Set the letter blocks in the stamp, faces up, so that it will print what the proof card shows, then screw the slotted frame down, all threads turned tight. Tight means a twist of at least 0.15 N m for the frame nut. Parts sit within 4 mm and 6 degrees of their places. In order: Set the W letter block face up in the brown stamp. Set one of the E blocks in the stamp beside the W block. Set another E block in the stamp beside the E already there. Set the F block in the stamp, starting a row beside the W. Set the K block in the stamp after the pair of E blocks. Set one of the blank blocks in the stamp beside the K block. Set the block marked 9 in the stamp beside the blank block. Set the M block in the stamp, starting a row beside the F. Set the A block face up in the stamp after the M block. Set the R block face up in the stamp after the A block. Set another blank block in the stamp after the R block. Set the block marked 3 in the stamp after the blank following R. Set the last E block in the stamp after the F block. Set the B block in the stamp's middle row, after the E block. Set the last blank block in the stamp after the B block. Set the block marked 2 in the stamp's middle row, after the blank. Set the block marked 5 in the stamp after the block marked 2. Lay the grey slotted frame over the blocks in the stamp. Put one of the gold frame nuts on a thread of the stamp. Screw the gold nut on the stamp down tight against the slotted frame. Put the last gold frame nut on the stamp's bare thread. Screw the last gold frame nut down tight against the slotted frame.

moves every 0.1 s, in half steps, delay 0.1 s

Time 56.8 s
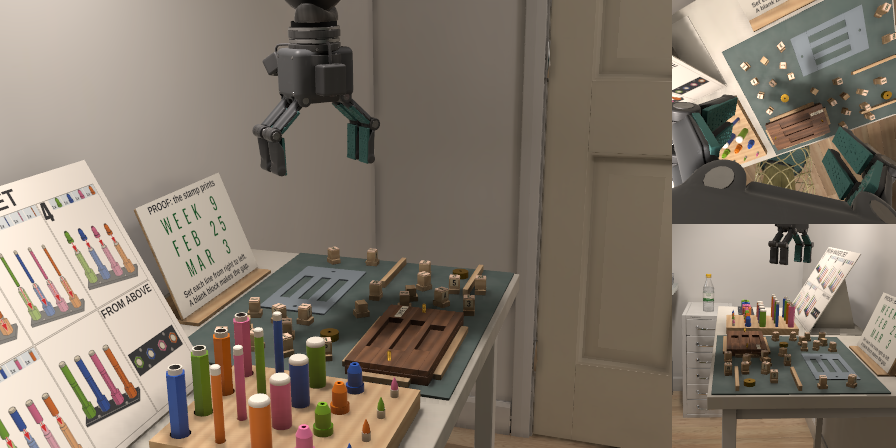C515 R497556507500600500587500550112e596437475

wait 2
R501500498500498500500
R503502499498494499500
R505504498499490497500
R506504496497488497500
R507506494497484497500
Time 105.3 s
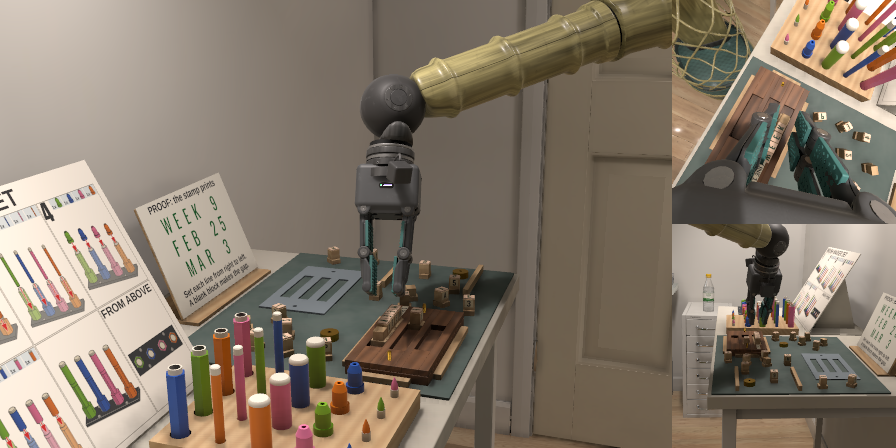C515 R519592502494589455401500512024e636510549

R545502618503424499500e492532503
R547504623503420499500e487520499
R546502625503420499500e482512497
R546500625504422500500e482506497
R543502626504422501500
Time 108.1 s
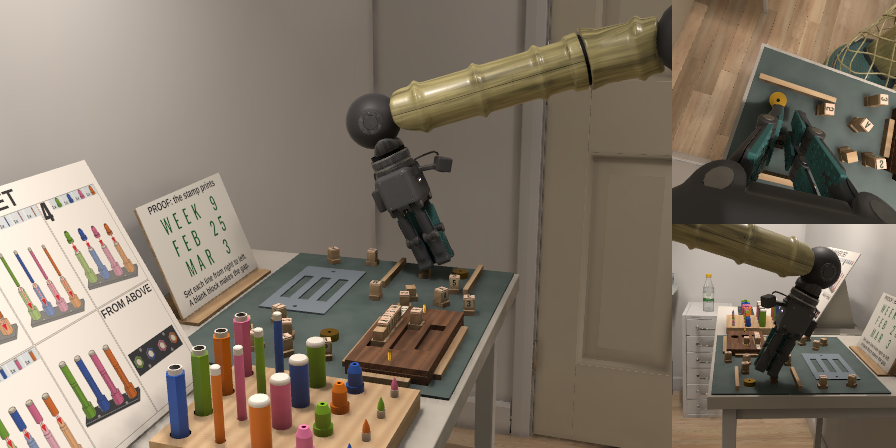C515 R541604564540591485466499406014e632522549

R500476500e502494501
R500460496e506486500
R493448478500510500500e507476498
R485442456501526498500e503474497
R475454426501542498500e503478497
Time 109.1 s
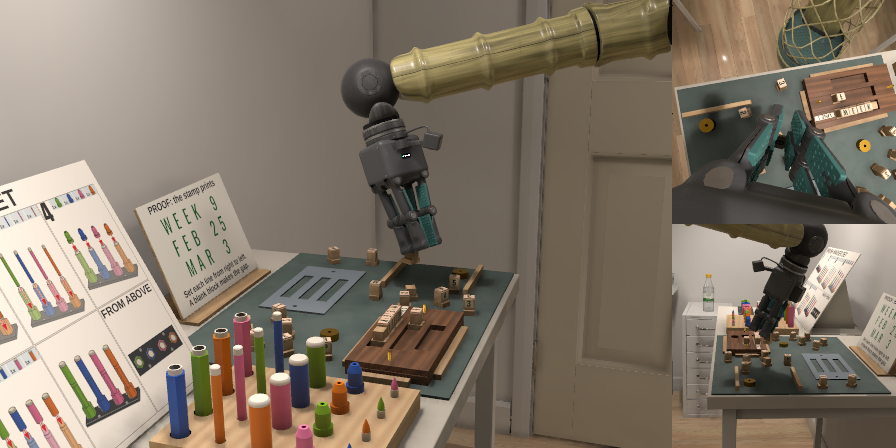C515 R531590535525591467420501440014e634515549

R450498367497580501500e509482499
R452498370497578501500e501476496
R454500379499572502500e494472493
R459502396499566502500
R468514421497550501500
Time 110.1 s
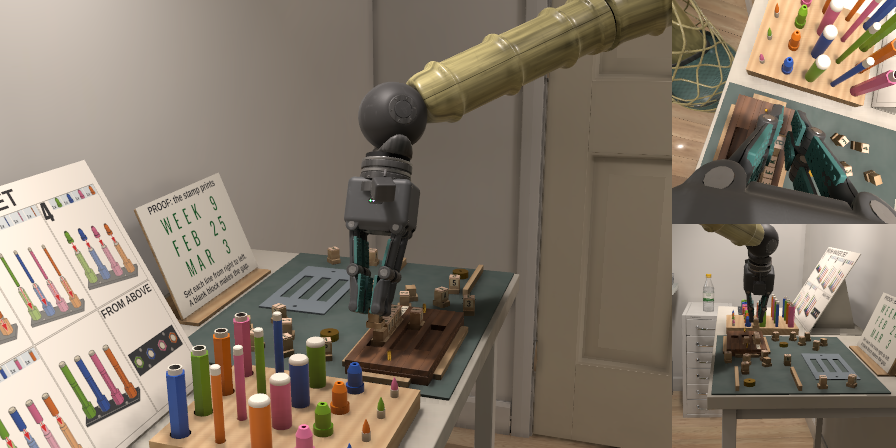C515 R513594487485591461407500536014e630504546

hold
hold
hold
R500514500
R499528502e497518503
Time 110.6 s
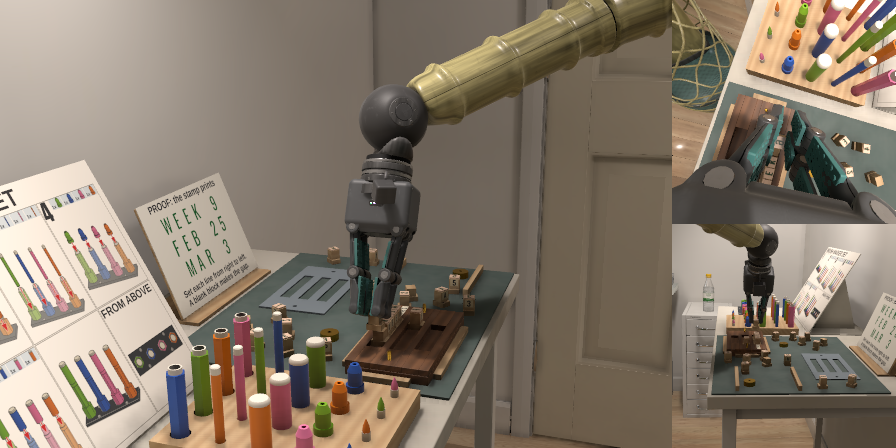C515 R513595487485591461406500535014e630505546

R499526502e497518503
R499516502e499510502
R500508500502502501500e500502500
R500506500
R500506500
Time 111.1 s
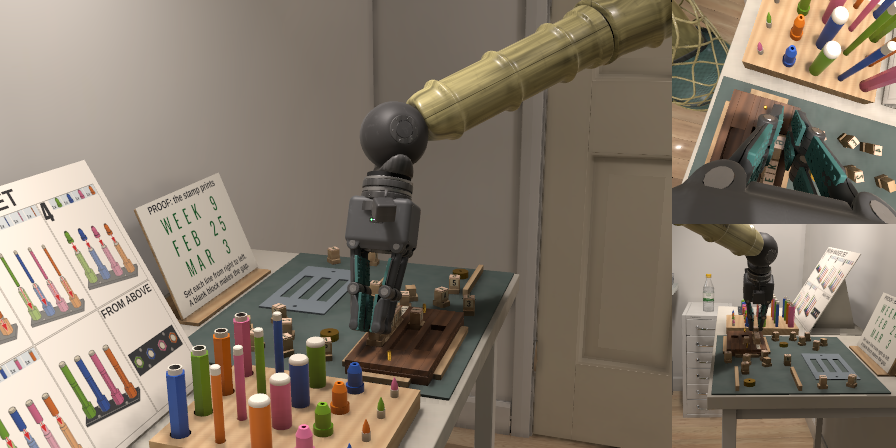C515 R513600487485591461407500536014e629508546

R500508500
R501508498
hold
R500502500
hold
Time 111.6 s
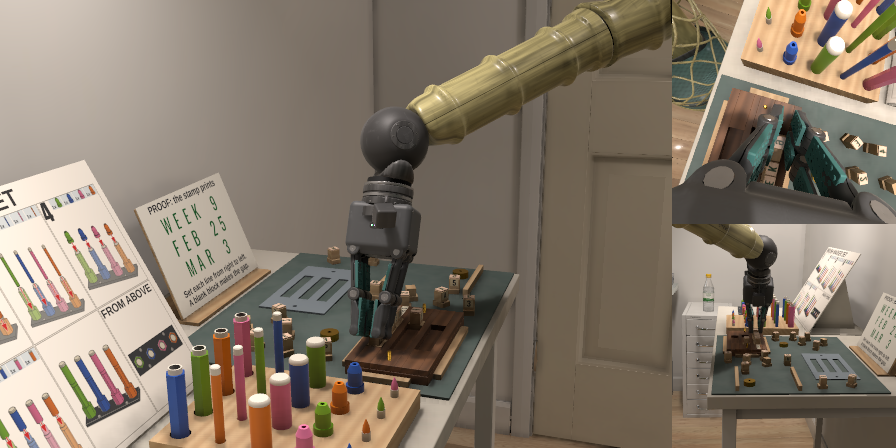C515 R513602487485591461407500536014e629509546

hold
hold
R500500500500500500503
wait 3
R499500497
hold
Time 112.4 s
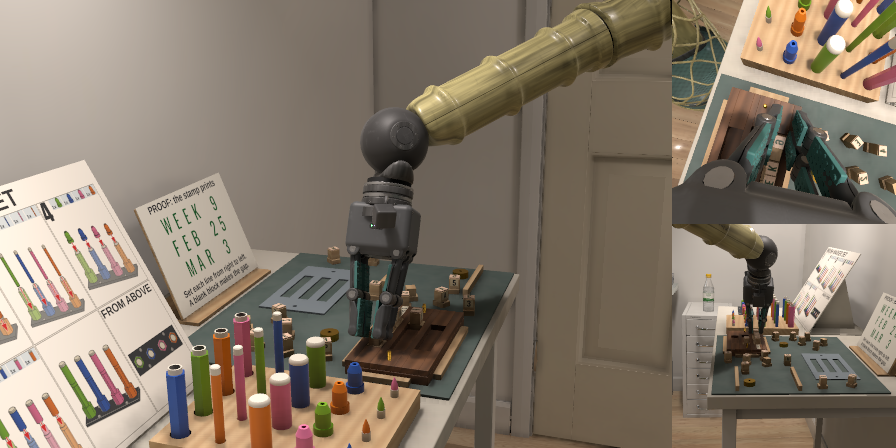C515 R513602487485591461407500536017e629509546

hold
hold
R500476500
R501454503500496500507
R502452516500484500500
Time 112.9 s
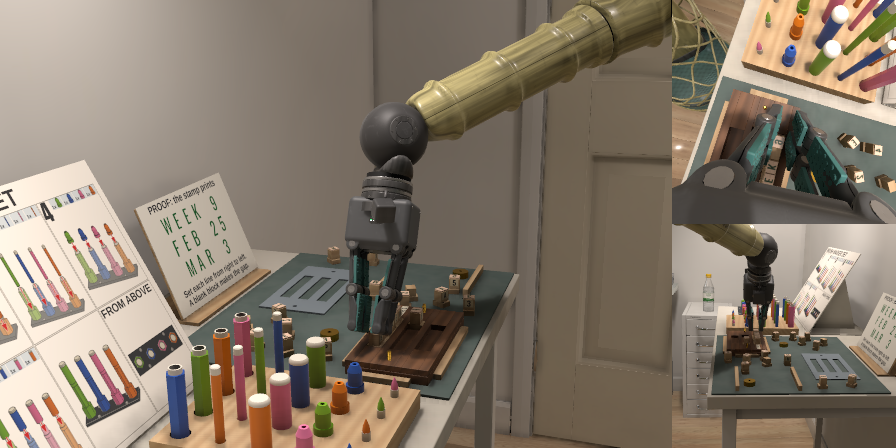C515 R513598487485591461407500536017e629508546

R504466534500470500500e506518507
R507484559500448500500e499538508
R512496580500430500500e485546505
R514500591498420499500e470542499
R515502600500414500500e462530494
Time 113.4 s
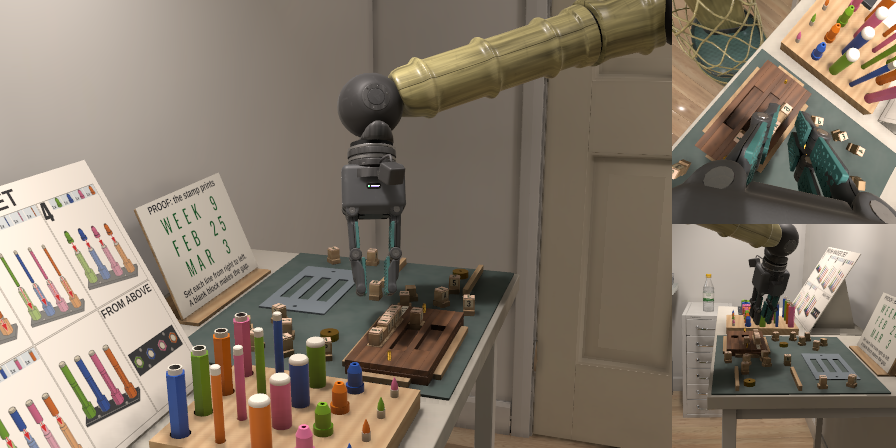C515 R515592502503591458400499491024e629512547

R515504606501408498500e458522488
R515502611503406499500e450514485
R513500606503410499500e453504484
R511500601503418499500e463500486
R508514580503432499500
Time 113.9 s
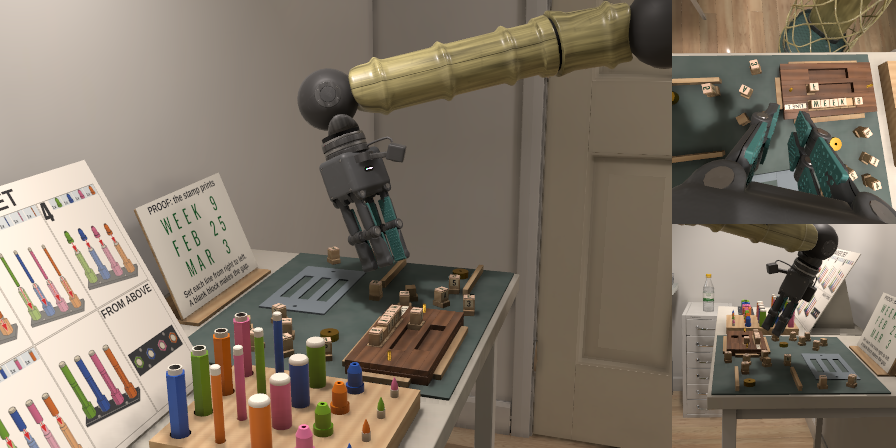C515 R519592531533591474440499420024e619518544

R506532558503450499500
R502532533503472499500
R501516513
R499506502502498501500
hold
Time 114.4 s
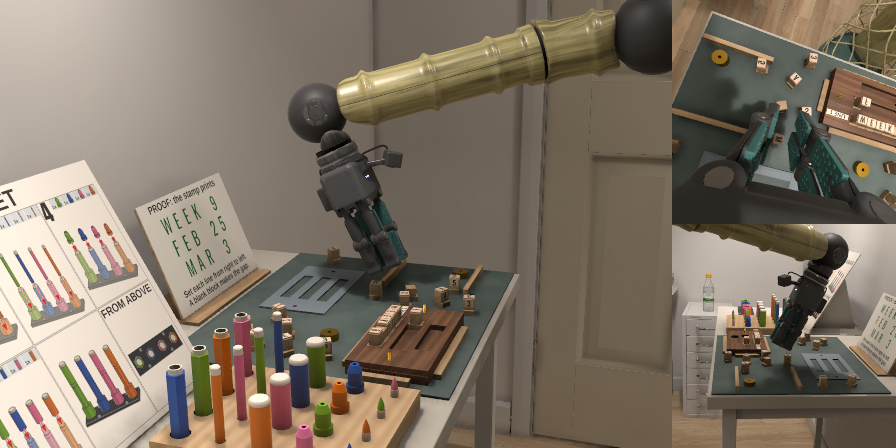C515 R520597542540590486467500406024e614520543

hold
hold
R501500498
hold
hold
R502520501
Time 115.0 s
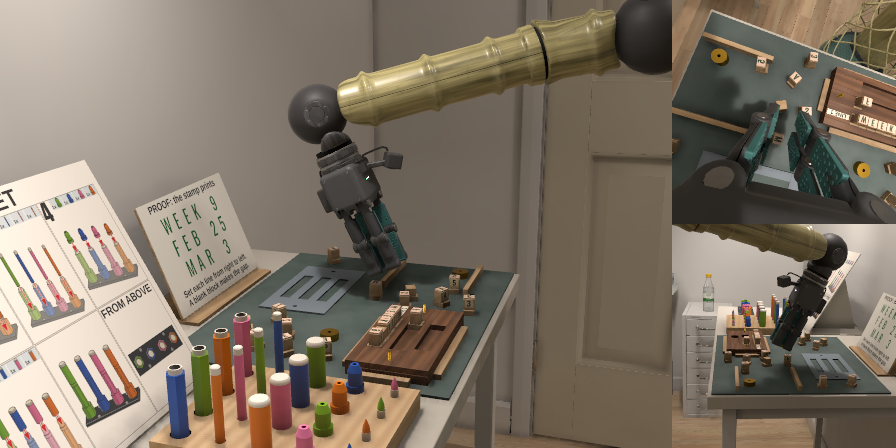C515 R520598542540591486467500406024e614520543

R503540499e501524503
R501536498e499524502
R500518500500500500488
hold
hold
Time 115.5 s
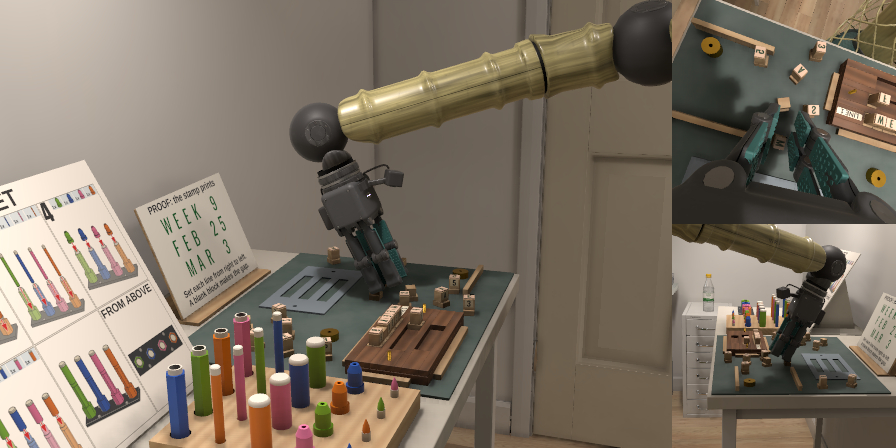C515 R520605542540591486467500406016e614524543

hold
hold
hold
R500494500
R500478500
R500460496500502500500
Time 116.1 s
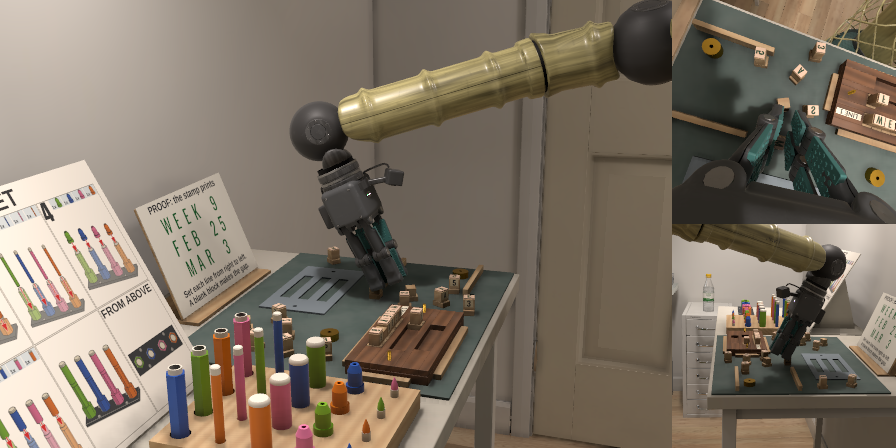C515 R520604542540591486467500406014e614523543

R504444484500514500500e516476504
R510442469500530500500
R518456449500552500500
R523474430500570500500
R526488416498586499500e569458516
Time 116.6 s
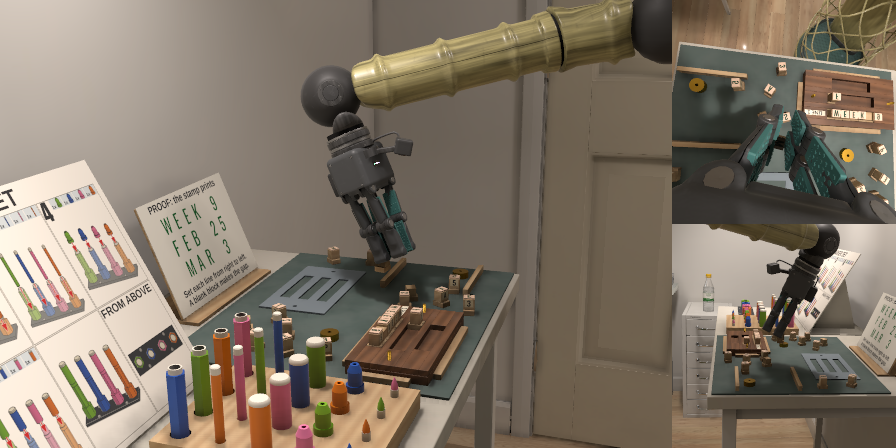C515 R523591533534591476441501419014e620516545

R528496410498594499500
R526498409498598499500
R526498411497598501500e589472515
R525498419497592501500e584466509
R521500429497580501500e566462502
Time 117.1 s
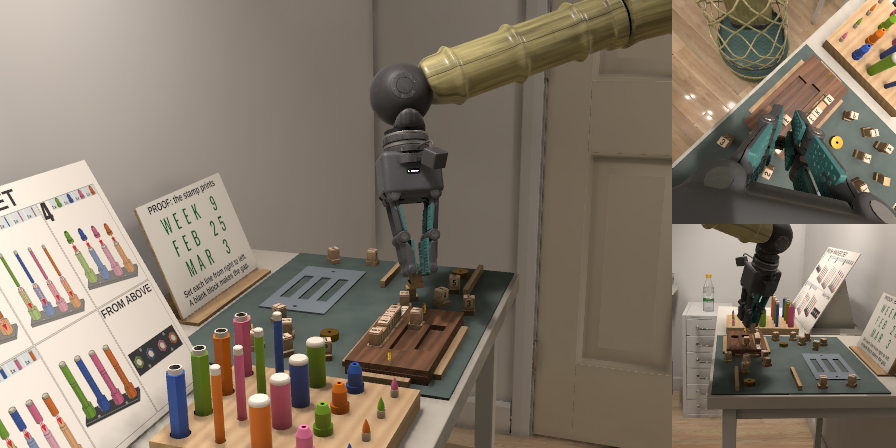C515 R530590509503591459400500494014e641506549

R515512446497562501500e544468498
R509522465497542501500e524484499
R506522485498520499500e513496501
R501512496500506500500e502502501
hold
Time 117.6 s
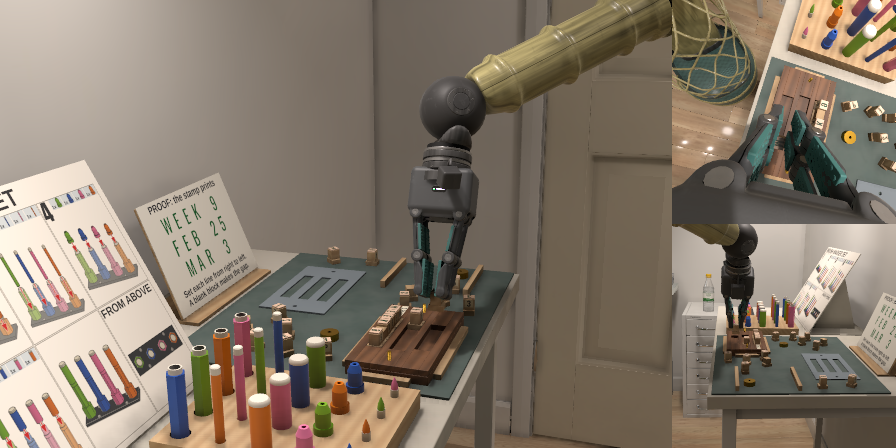C515 R533594499485591460406500535014e651499549

R499502497
hold
hold
R500500500
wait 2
R499500497
R500504496500502500500
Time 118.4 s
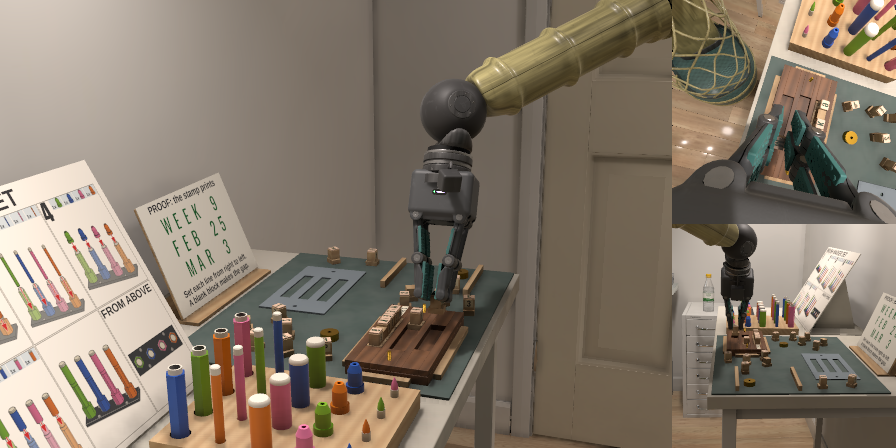C515 R533594499485591460406500535014e651499549

R499514497
R500524500
R500524500
R501520498
R501514498
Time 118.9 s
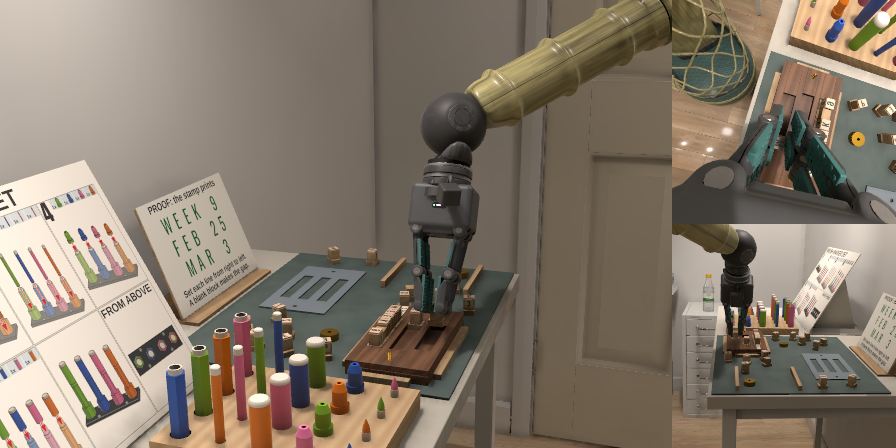C515 R533599499485591460407500536014e650501549

R500510500
R499506502
R500504500
R500502500
hold
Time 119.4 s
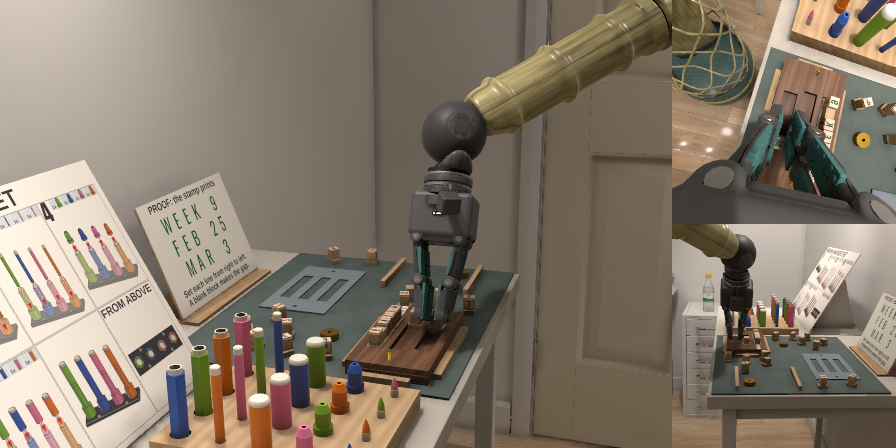C515 R533601498485591460407500536014e649502549

R500500500
hold
hold
R500500500500500500503
hold
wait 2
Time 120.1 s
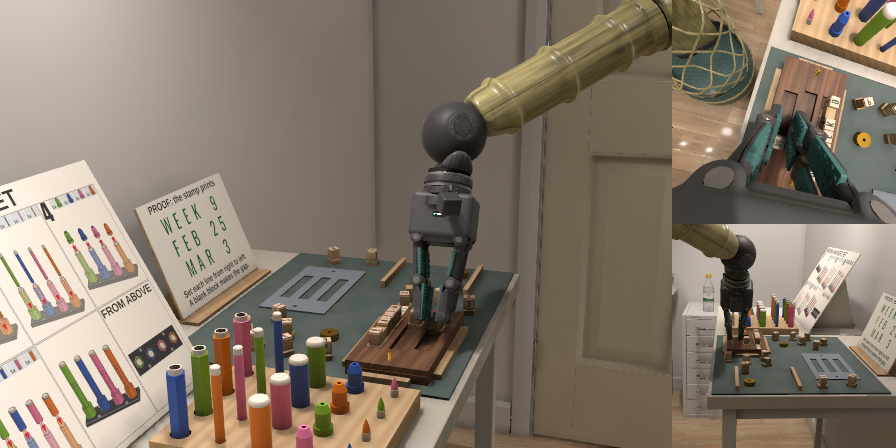C515 R533602499485591460407500536017e649502549

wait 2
R500476500
R499454502500500500507e514482497
R502454518500508500500e522482498
R506468539498518499500e530486499
R509482570500532500500e545486500
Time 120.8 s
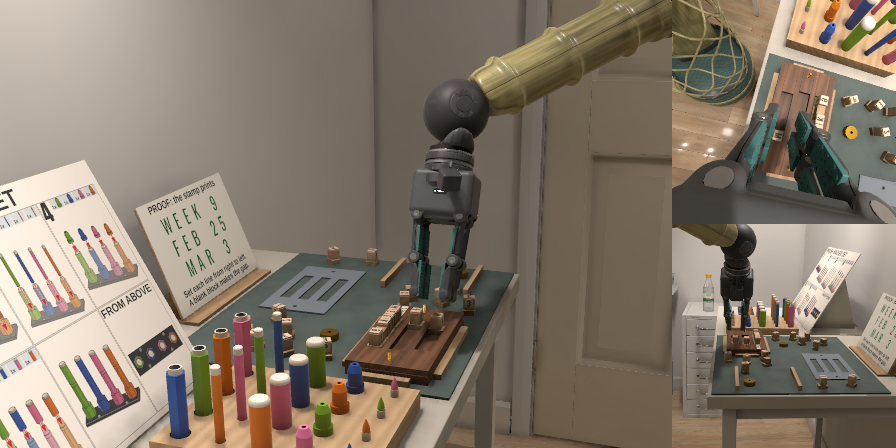C515 R534594501483591461408500540024e652499549

R511494594500542500500e551492500
R514500604500546500500e552490499
R514504602500544500500e544490498
R510518579502536501500e528498500
R506532552502524501500
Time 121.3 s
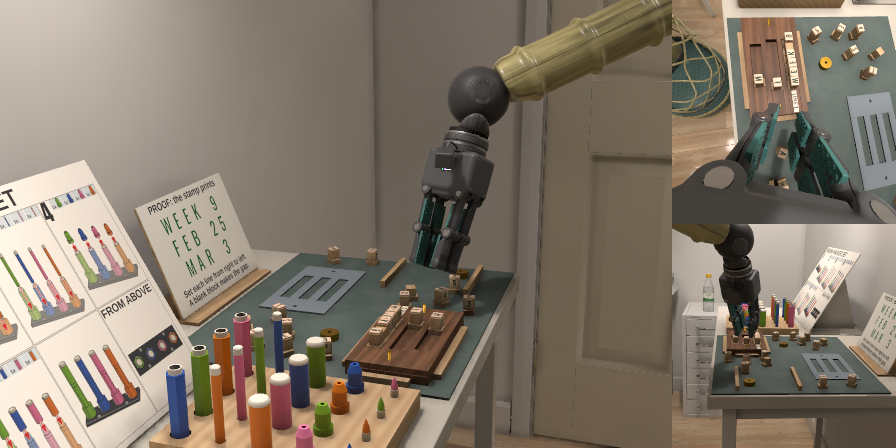C515 R537593527470590470430500571024e665496549

R503530527501512498500
R501514509
R501504498
hold
R500502500
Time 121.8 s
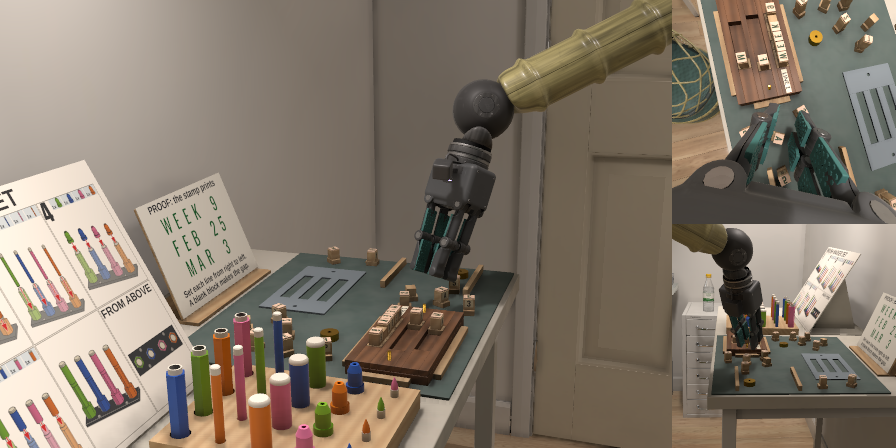C515 R538598532468591473436500577024e666498549

hold
hold
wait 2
R497520497
R497538497500498500500
R496534499
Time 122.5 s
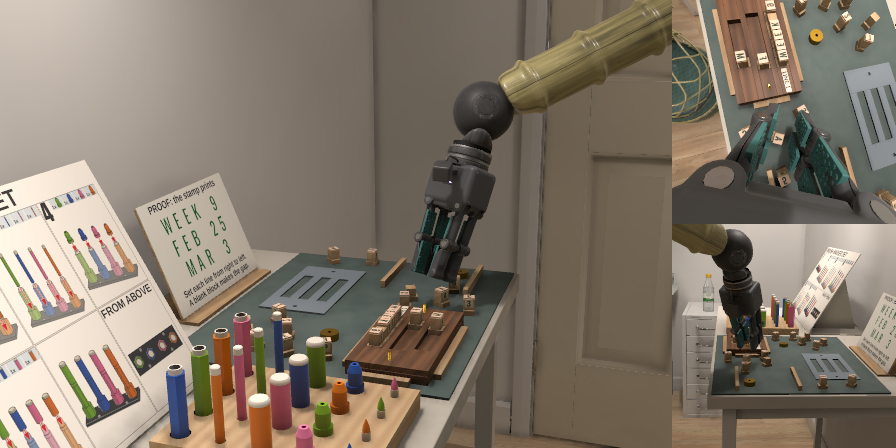C515 R538600532468591473436500577024e666498549

R498516499500498500488
R501506498
hold
hold
hold
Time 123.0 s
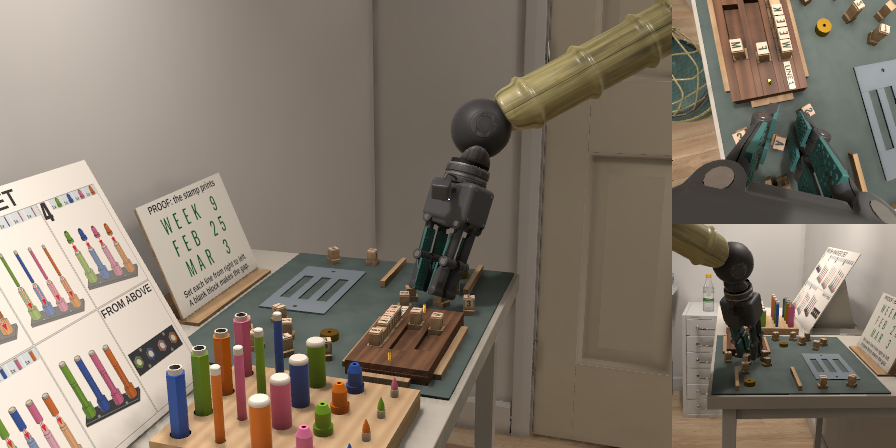C515 R537605532468591472435500576024e664501550

hold
hold
hold
R500498500
hold
R500492500
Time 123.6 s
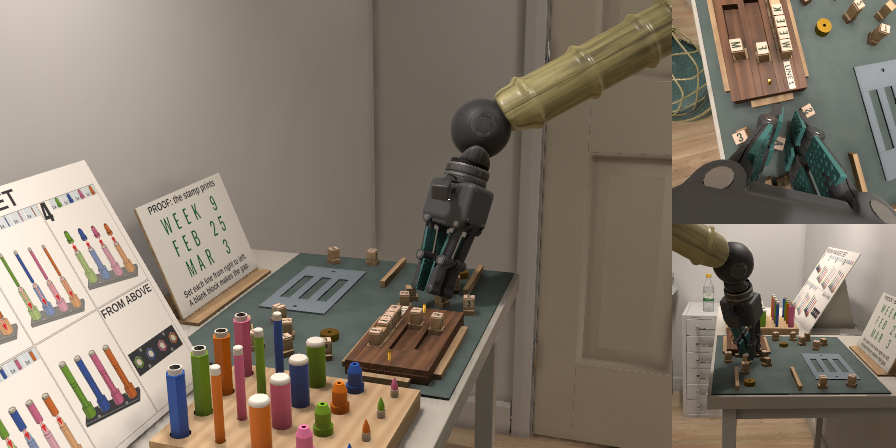C515 R537605532468591472435500576014e664501550

R500478500
R499460497e512486496
R498446484500494500500
R495442468500488500500
R489456444500478500500
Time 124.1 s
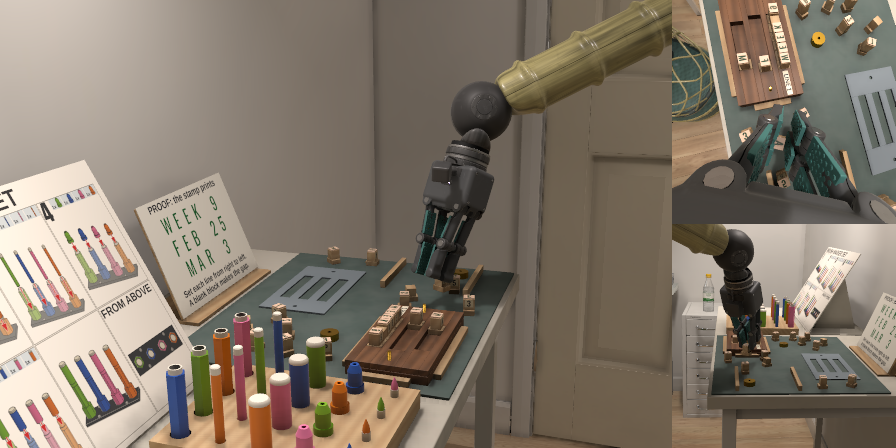C515 R537597530469591472433500575014e666497549

R487474422500470500500
R486490409500466500500e461506500
R484496402500462500500
R486500409498464499500
R489502418498468499500
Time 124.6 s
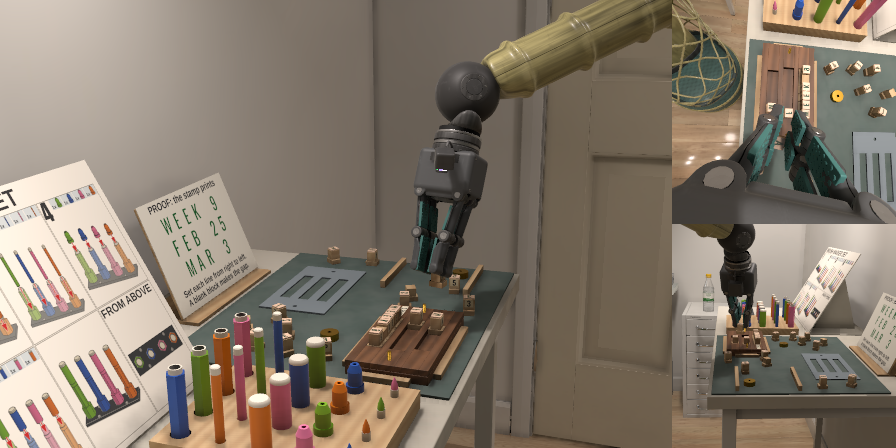C515 R534590509478591465415500553014e658495548

R492514437499476502500
R493522457499484502500
R497518480
R498510495500498500500
R500504500e500514504
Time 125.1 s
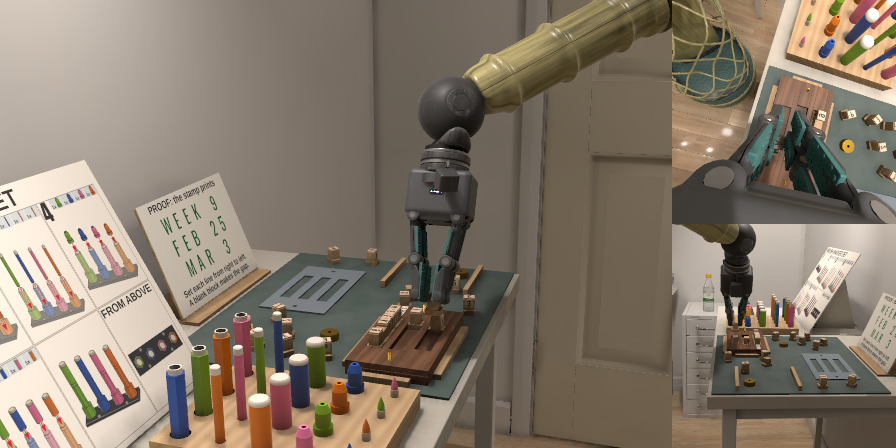C515 R532594495485591461407500536014e648497548

R500502500e503510503
hold
R500500500
hold
hold
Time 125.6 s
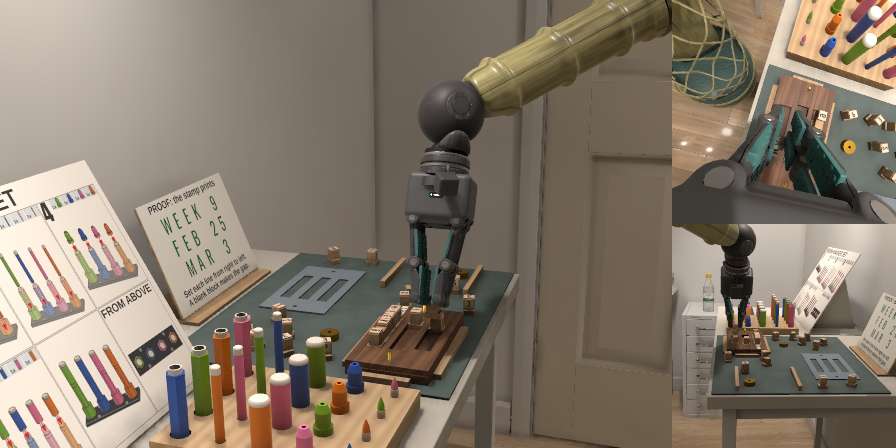C515 R532594494485591461406500535014e648498548

R501514498
R499528497
R499528497
R498520499
R502514501
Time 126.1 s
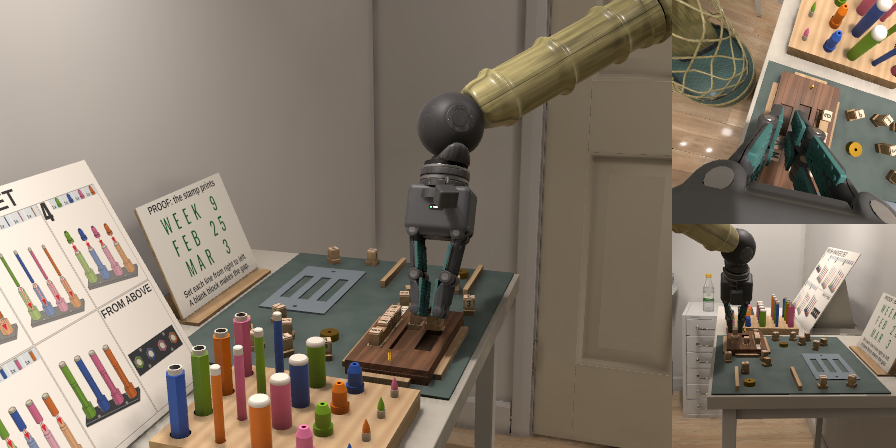C515 R532599494485591461406500535014e647500548

R501510503
R501508503
R500506500500500500503
hold
hold
